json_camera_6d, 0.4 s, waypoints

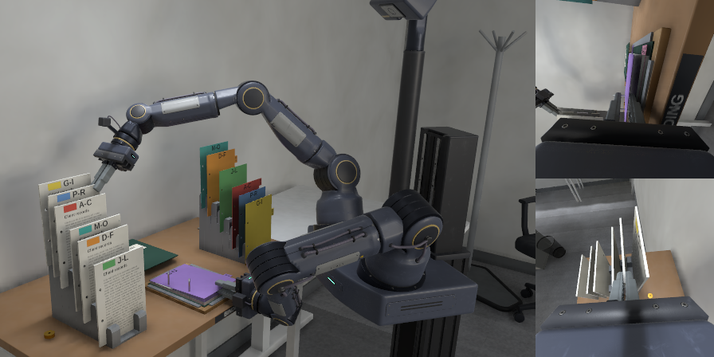R -443 20 1367, -42 82 -38, -82 -17 54, 3. L -135 308 1500, -83 -15 55, -1 97 25, 13. Base. Camera 746, 4 -96 -27
{"right": {"position": [-0.443, 0.020, 1.367], "rotation": [-0.378, -0.542, -0.751, -0.825, -0.171, 0.539], "gripper": 0.003}, "left": {"position": [-0.135, 0.308, 1.500], "rotation": [0.565, -0.203, 0.800, -0.006, 0.968, 0.249], "gripper": 0.013}, "base": [0.000, 0.000, 0.000]}

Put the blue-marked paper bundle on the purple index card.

{"right": {"position": [-0.443, 0.008, 1.365], "rotation": [-0.378, -0.542, -0.751, -0.825, -0.170, 0.538], "gripper": 0.000}, "left": {"position": [-0.128, 0.311, 1.499], "rotation": [0.566, -0.203, 0.799, 0.000, 0.969, 0.246], "gripper": 0.007}, "base": [0.000, 0.000, 0.000]}
